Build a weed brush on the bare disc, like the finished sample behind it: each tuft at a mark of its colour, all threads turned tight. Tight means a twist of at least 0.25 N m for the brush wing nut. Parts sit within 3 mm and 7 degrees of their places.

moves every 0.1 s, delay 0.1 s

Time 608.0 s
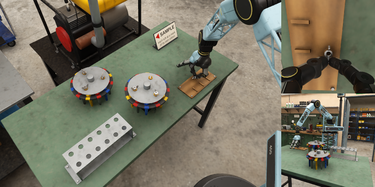C554 R584747464500600500433500574000t500488675i530617663m500511677r470612668e587586393

R487461494500506500500i500492506r500498501
R476460488500512500500i500492505r500497502
R466465484500516500500i500492505
R462470481499519499500i500492505r500496503
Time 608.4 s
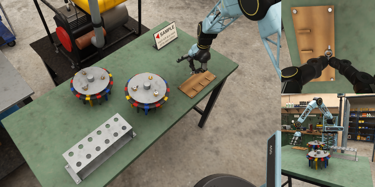C554 R574731459499600501447499585000t500489675i530606671m500511677r470609670e582576383

R460473480499519499500i500492505
R460474481500519500500i500493504r500498501
R460473481501519500500i500496502r500501499e474489466
R461474480501519500500e474490465
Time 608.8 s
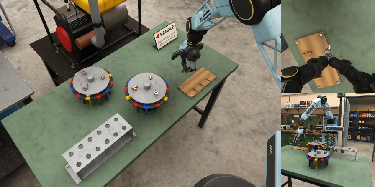C554 R560721453500600501469499595000t500489675i530599675m500511677r470605672e572570370

R459474480501519500500i500498500r500499500e476491465
R460474480501519500500r500496502e478492465
R461474481502519500500i500497501e479493465
R460475481502519500500i500497501r500495503e479495465
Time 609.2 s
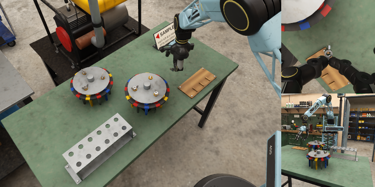C554 R542709444500600504499496600000t500489675i530596675m500511677r470603672e562567355

R459479481502519500500e479498467
R458486480501519500500e477503469
R458495480502518500500
R459503480502515499500
